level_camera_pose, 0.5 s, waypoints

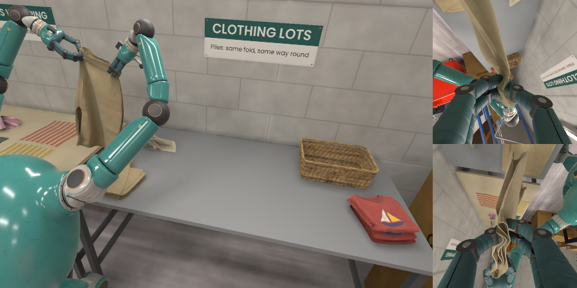R -402 299 1027, -65 72 24, -13 21 -97, 0, tips 0 -9 147, 12 8 147, -12 7 148. L -539 245 1061, 83 56 -1, 28 -40 87, 0, tips 0 5 145, 12 -11 147, -12 -11 146. Base. Camera 828, 2 52 85, 100 -4 0
R400575507435572524487521403000t500500500i500500500m500500500 L365561515583556499528460587000t500500500i500500500m500500500 B500500500

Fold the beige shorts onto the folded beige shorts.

R402572512455578543473535410000t500530482i500477488m500477488 L367568524584553494531462587000t500475485i500522489m500519491
